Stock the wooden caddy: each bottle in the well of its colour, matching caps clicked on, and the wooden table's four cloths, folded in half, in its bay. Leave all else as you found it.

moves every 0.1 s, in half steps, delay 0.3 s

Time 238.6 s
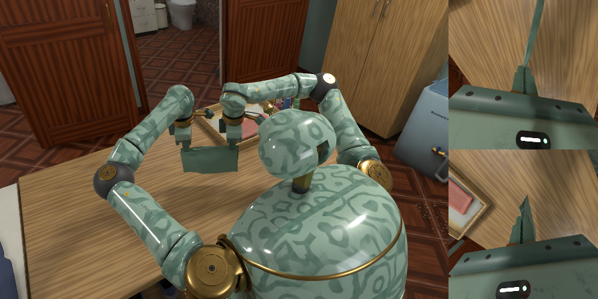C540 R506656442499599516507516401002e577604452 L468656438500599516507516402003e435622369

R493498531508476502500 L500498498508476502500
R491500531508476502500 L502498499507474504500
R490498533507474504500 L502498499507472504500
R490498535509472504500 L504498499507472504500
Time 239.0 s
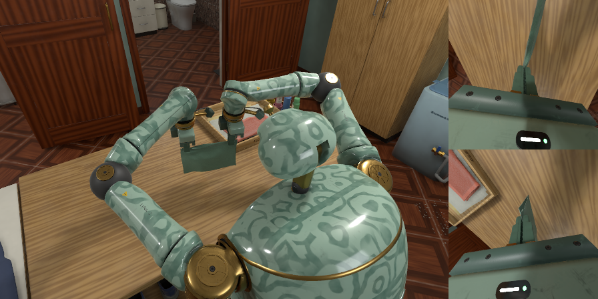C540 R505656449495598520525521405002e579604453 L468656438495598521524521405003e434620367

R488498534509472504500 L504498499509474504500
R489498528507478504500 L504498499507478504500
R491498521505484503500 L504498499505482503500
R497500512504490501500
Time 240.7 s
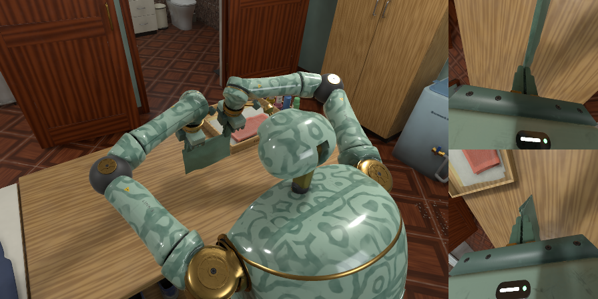C540 R501655460484595526551531419002e583606455 L470656438484595527550531419003e436615367

B507446499
L502498500 B508440498
B508436498
B508433498
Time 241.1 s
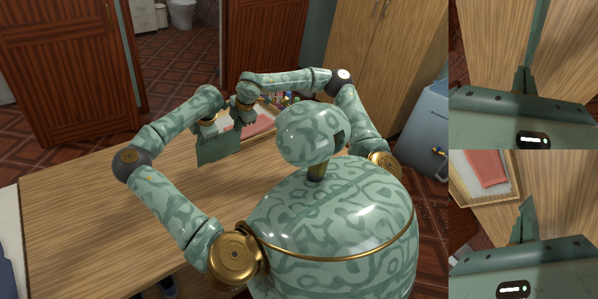C540 R513655470484595526550531419002e595606464 L482656448484595527550531419003e447615377

B509432498
B509434498
B508439498
B507445499
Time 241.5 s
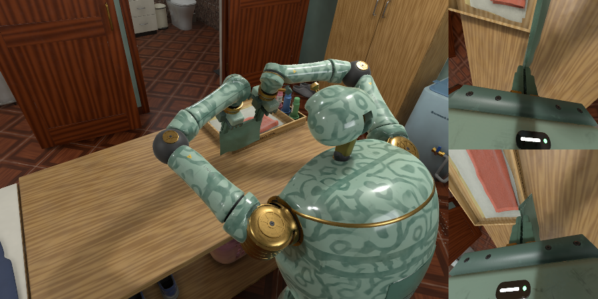C540 R535655488484595526550531419002e616606481 L503656466484595526550531419003e469615395

B506452499
B505460499
B504470499
B503481499
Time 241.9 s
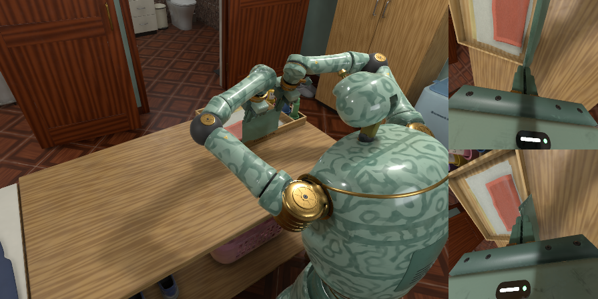C540 R557655506484595526549531419002e638606498 L525656484484595526549531419003e489615413

R497498495502500500500
hold
hold
hold
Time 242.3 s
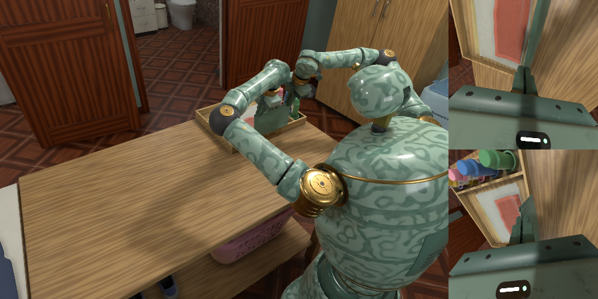C540 R568655515484595526549531418002e649606507 L536656493484595526549531418003e500615422

hold
hold
hold
hold
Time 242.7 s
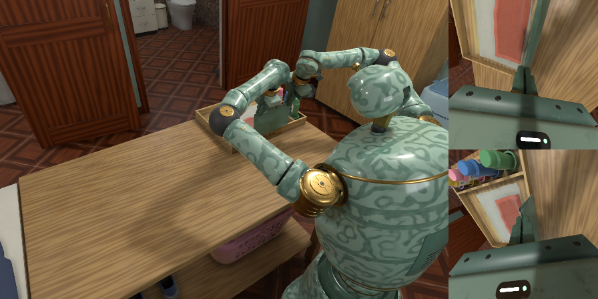C540 R567655514484595527549531419002e649606507 L536656493484595527549531419003e500615422

hold
R491498510503500503500 L491498510503500503500
R480498522509500504500 L480498522509498506500
R469498534513498507500 L470498532513498507500
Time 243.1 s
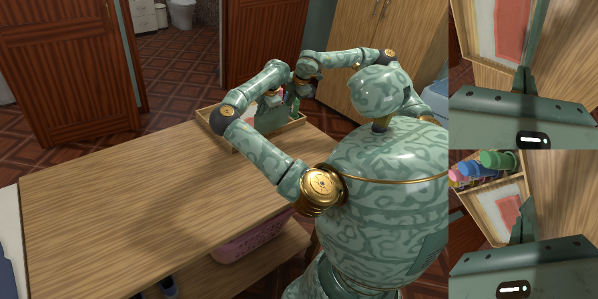C540 R568655514484595527549531419002e649606507 L536656493484595527549531418003e500615422

R464498541514498509500 L462496538514498509500
R458496548518498510500 L458496546518498510500
R455496553520500511500 L456496549520498511500
R455496553520500513500 L453496551520498513500
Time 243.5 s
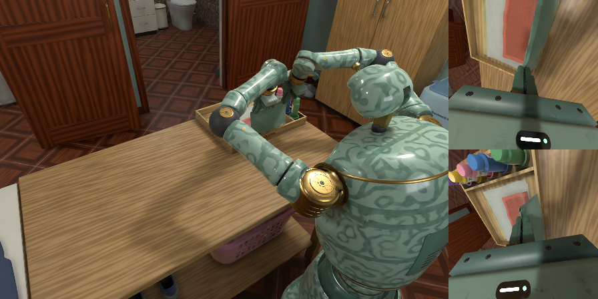C540 R563655520480592533548538421002e647606507 L531656498480593532548538421003e500616423

R457498554518498512500 L455498551518498512500
R461498554518498510500 L459498552518500512500
R463500553516500510500 L461500551516500510500
R465500551514500509500 L462500549514500509500
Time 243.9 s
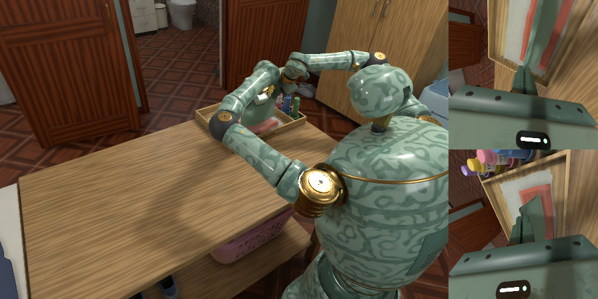C540 R553655531473586544545552427002e642609507 L522656509473586544546552427003e500621424

R467500552515500508500 L466500549514500509500
R469502554515500508500 L467502552515498508500
R469502554512500509500 L465502551513498507500
R466504556512500509500 L465504553512500509500
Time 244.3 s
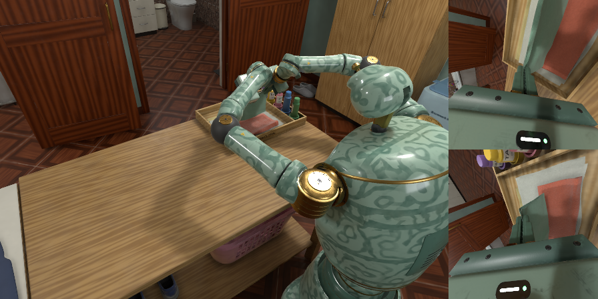C540 R545655542467579552542562433002e636612507 L514656520467579552541562433003e501626427

R466504556513500507500 L465504553512500509500
R469504554513502507500 L466506549513500507500
R472506549511502507500 L469506546511500507500
R475508544509500506500 L472506541509500506500
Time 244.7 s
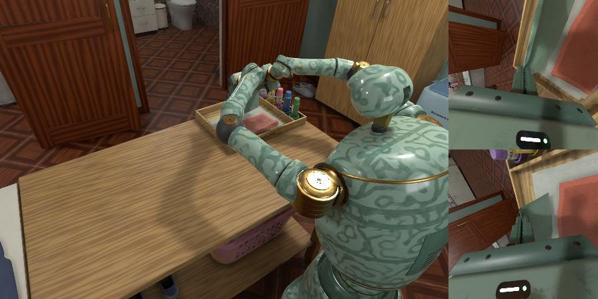C540 R537656554463572559539569439002e630617506 L506657532463572559538569439003e505630431

R481510537509500506500 L477510536507500506500
R485512529 L481512526507500504500
R489512520 L486514517505498503500
R496516509502500500500 L492516506
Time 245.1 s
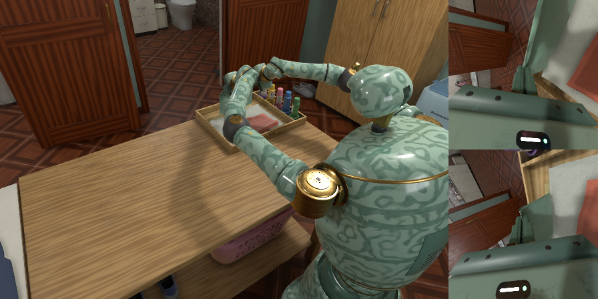C540 R531658564460567563536575444002e622623503 L500659542461567563535575444003e510632436

R502518500 L499518498
R508522494 L504520493498500500500
R511522490 L505522487
R511520486498502500500 L508520483
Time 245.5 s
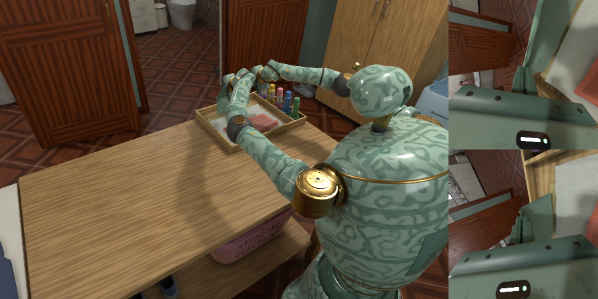C540 R529662567459565564535576445002e618627502 L498663545459564565534577446003e513635438

R512520484 L508520483498500500500
R514520485497500497500 L510520482497500497500
R514520483497500497500 L511522480497498497500
R515520479495502497500 L512520476495498497500
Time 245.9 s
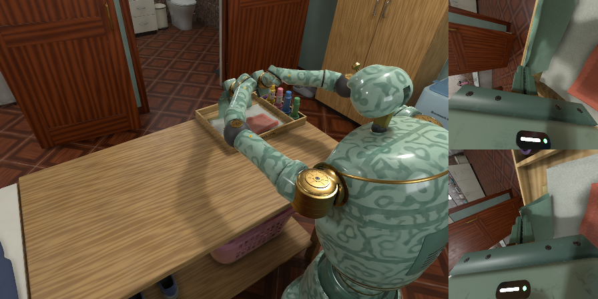C540 R531667565459565564534576445002e621629503 L500668543460565564534576445003e511637436

R518520475495502497500 L514520475495500497500e486500491
R519520474493500494500 L515520473493500496500
R519520474493500494500 L517522473493500496500
R519520474493500494500 L515520473493500496500
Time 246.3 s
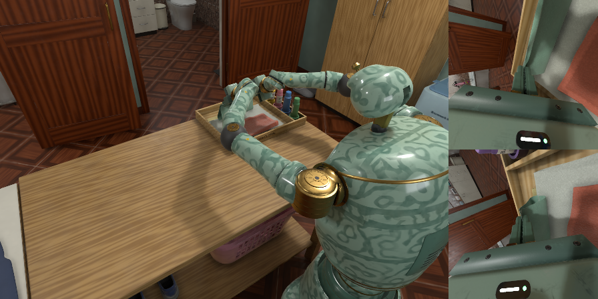C540 R533672561461568562536574443002e624629505 L502672539461568562536573443003e508639434

R518518475493500496500 L515520473493498496500
R518516475493502496500 L515518473493498496500
R519518474493502494500 L515520473493500496500
R519518474493500494500 L515520473493500494500
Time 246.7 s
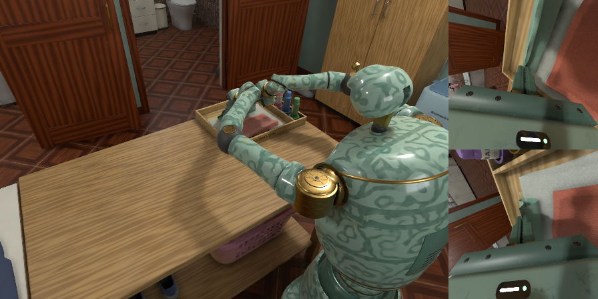C540 R537676555463572559539570440002e627629507 L505677533463572559538570439003e505640432

R519518474491500494500 L515518473491500494500
R518516475493500496500 L517516473491500496500
R518516477493502496500 L514516475493498496500
R515514481495502497500 L511514480495498497500
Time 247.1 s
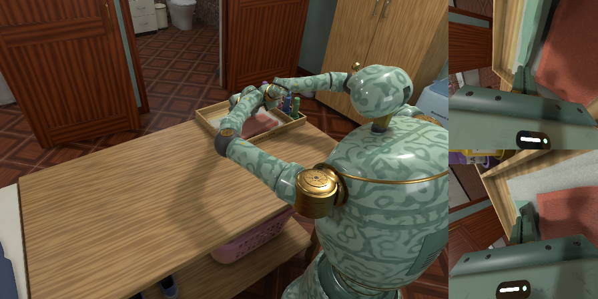C540 R540680550465576555541565436002e630629508 L509681528466576555540565436003e503642430

R511508486495500497500 L508510485
R506504491 L504504491498500500500
R503500497
hold
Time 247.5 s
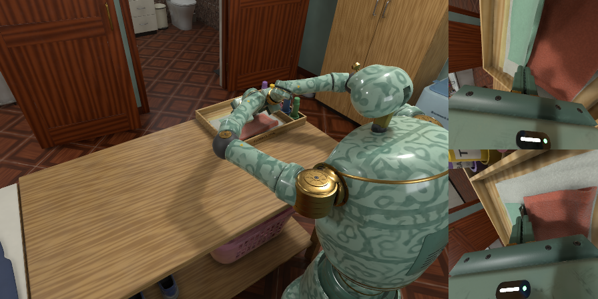C540 R543684546467579552542561433002e632629509 L512685524468579552542561433003e502643428

hold
R506502493499500498500 L504502493498500500500
R511508486497500497500 L508508485494500499500
R515512479495502497500 L511514478493500496500
R516514477495502495500 L514514477493500496500
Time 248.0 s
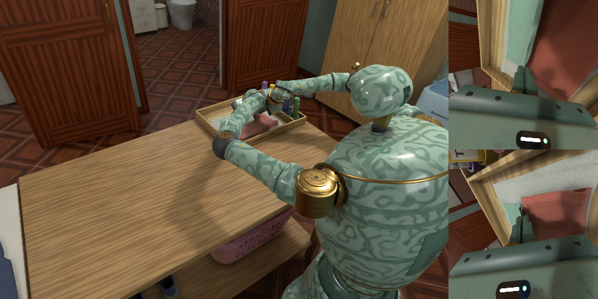C540 R543684545468580551543560432002e633629509 L512685523468580551542561433003e502643428

R513512480495500495500 L511512478495498497500
R512510484495500497500 L510508484497498497500
L506506491
L501502496498500500500
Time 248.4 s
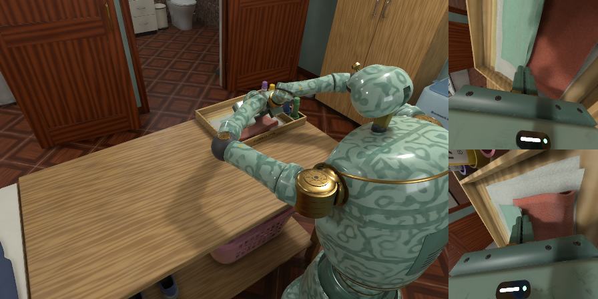C540 R545687541470582548544557430002e634629510 L514688519470582548544557430003e501643427

hold
hold
R502498499500500500518 L500498498500500500518
hold
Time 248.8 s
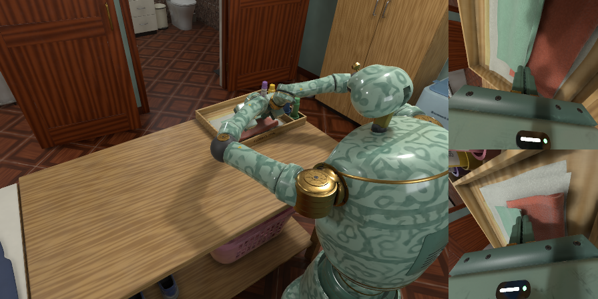C540 R547688539471584546545555429002e634629510 L515690517471584546545555429003e500644427

hold
hold
hold
hold
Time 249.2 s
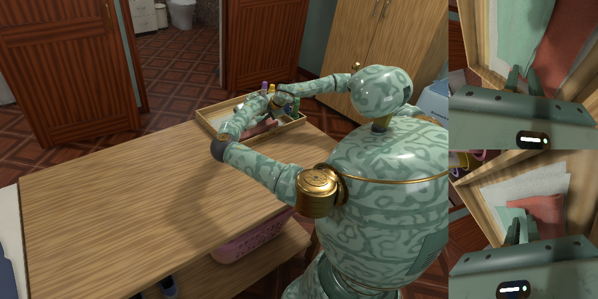C540 R547689539471584546545555429020e635629510 L515690517471584546545555429021e500644426

R500498500
hold
L502496500
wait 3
R504486493 L504486493
R509472486 L509472486
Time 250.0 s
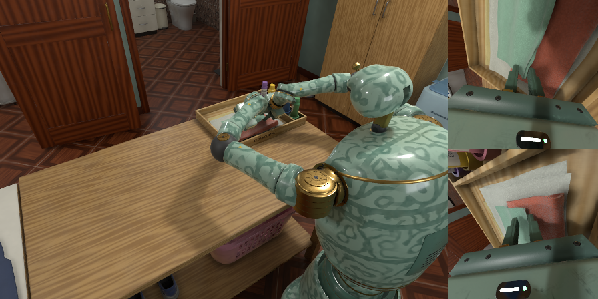C540 R547688539471584546545555429020e635629510 L516689518471584546545554429021e500644427

R513460480 L513460480
R513456478 L513458478
R513458480498500500500 L511458478498500500500
R513460480497500497506 L509460478496500499505
R513460480493500494500 L507460477495500497500e494464492
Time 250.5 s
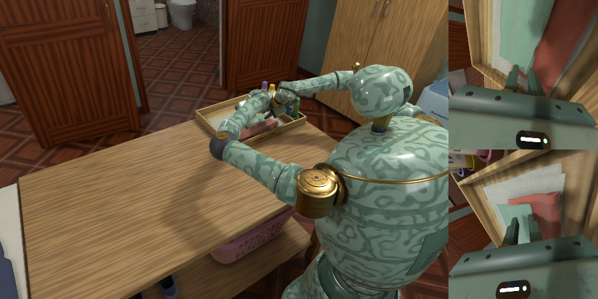C540 R548683537471584546545555429020e636626510 L517684515471584546545555429021e499641426

R515458479491500494510 L506458475491500494507e496462493
R517458479489502493500 L506458473487500493500
R517458479487500493506 L507458471487500493506
R517460479485500492500 L503460470486500491500
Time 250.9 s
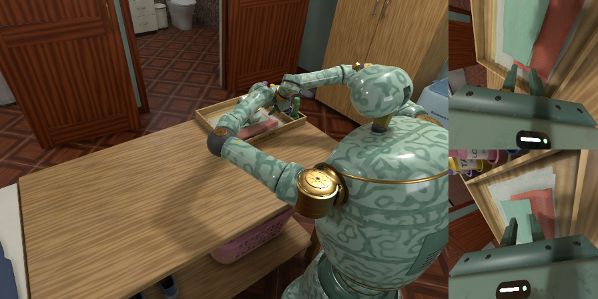C540 R551675533472585544546552428026e639620510 L519676511472585545545553428026e498635424

R517460481486500491506 L502460472486500491506
R515462481486500491500 L502462474486500491500
R515464481486500491504 L502464474486500491505
R514470483487500493500 L500468475487500493500
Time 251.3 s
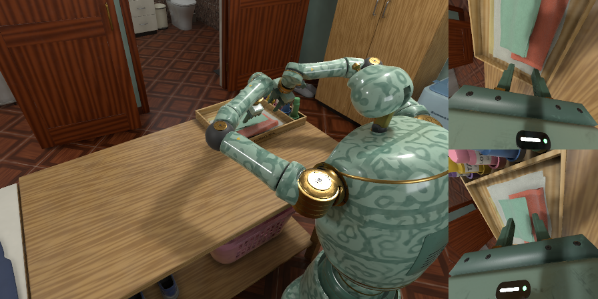C540 R555666529477590536548543424037e640614508 L520667505477590536548543424037e497628422

R511472486489500493503 L501472480489500493500
R509478490491500494500 L502478484491500494500
R506482491493500496500 L501484486493500496500
hold
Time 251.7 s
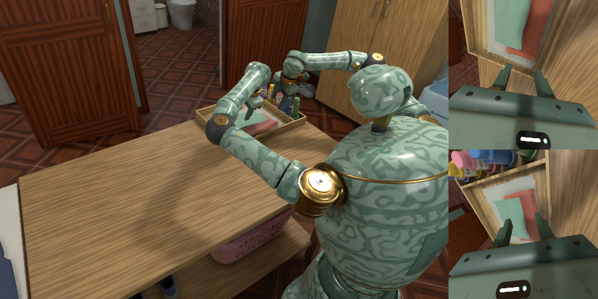C540 R558659525483595527550532420047e640609507 L520660499483595527550532420048e497622421

L501496496498500500503
hold
hold
R502498499
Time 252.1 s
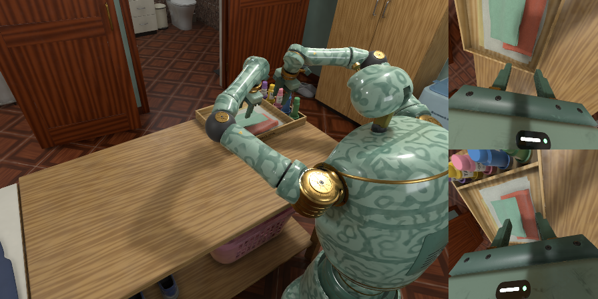C540 R559655523486597522551526418050e640607506 L520656497486596522551526418048e498619420

hold
hold
hold
R508496485499500498503 L506498485498500500503
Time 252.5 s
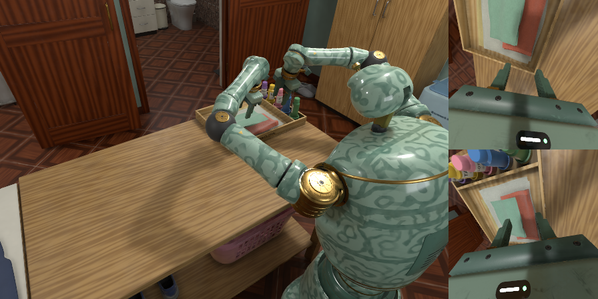C540 R559656523486597522551526418050e640607506 L520656497486597522551526418051e498619421

R517494473497500497510 L511494470497500497509
R526490459497500497500 L517490455497500497500
R532488450495500497507 L523488446495500497508
R536486443493500494500 L525486436493500496500
R539486437491500494509 L527484430493500494508
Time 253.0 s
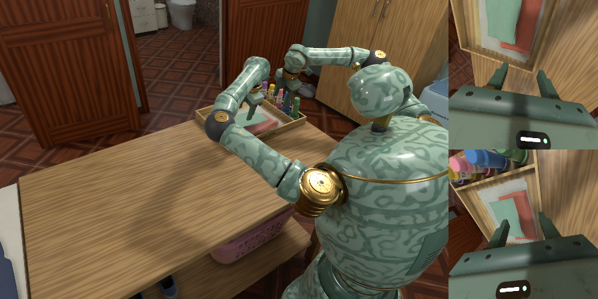C540 R561655521487597521551525418060e641606506 L521656494487597521552524418060e497618419

R541484431491500494500 L528486422491500494500
R544484428491500494509 L531484419489500493509
R546482427491500494500 L532482417489500495500
R546482425491500496509 L532484417491500496509
